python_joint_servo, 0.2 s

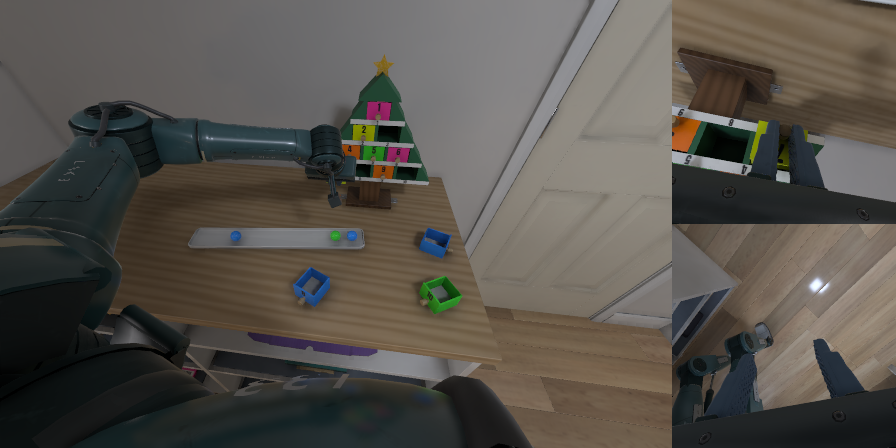R joints 19 125 -41 134 105 -56 36, 248 -420 117, -1 0 -100, -26 -97 1, 60. L joints 92 49 -102 97 -130 68 79, 606 284 121, 61 21 -77, -32 95 0, 12. Torso joints 402. Base. Head 26 43. Camera 104 36 486, 66 32 -68, 44 -90 0
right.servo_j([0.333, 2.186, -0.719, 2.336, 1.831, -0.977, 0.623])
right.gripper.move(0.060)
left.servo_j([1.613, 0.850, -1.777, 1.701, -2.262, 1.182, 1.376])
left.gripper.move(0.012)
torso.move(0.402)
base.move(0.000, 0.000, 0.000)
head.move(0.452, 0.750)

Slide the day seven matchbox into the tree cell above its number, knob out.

left.servo_j([1.601, 0.816, -1.767, 1.609, -2.249, 1.145, 1.328])
left.gripper.move(0.008)
